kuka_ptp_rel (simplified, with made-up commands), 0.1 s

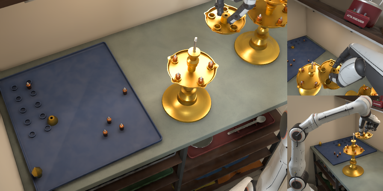R joints 45 1 71 3 110 -73, 492 -193 376, 2 29 -96, 100 7 4, 7, tips 22 48 176, 22 88 178, 9 64 89, -14 61 79, -31 60 72. Torso joints 283. Base. Camera -40 506 1182, 46 -34 -82, -60 -80 -1

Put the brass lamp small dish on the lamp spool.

PTP_REL {A1 0.17, A2 -0.19, A3 -0.12, A4 -0.49, A5 1.26, A6 -0.80}
GRIP(0.0)
